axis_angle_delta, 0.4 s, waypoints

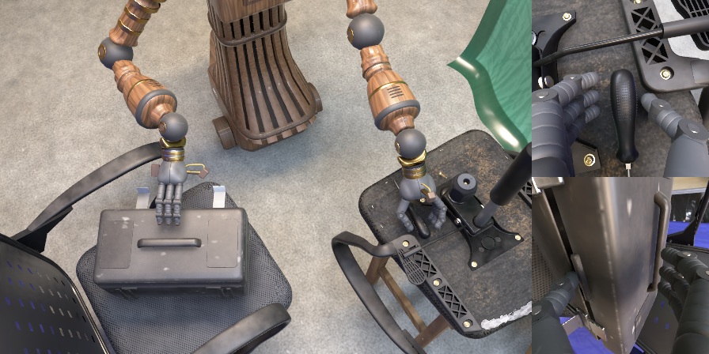R 560 -490 700, 70 -38 -61, 56 -24 79, 96, tips 0 -59 145, 23 54 147, 0 54 147, -23 54 147. L 848 114 658, 64 -6 -76, -18 -98 -7, 50, tips 0 34 145, 23 -33 147, 0 -33 147, -23 -32 146. Camera 1211 -433 2043, -43 14 -89, 40 91 -5

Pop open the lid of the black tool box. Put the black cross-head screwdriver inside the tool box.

right position: 0.1 0.0 0.8; rotation: -0.67 0.62 0.41 0.1; gripper: 9.1; thumb: 0.0 0.6 0.0; index: 0.0 0.0 0.0; middle: 0.0 0.0 0.0; ring: 0.0 0.0 0.0
left position: 0.0 0.0 -0.4; rotation: -0.35 0.92 -0.19 0.2; gripper: 5.0; thumb: 0.0 0.0 0.0; index: 0.0 0.0 0.0; middle: 0.0 0.0 0.0; ring: 0.0 -0.1 0.0
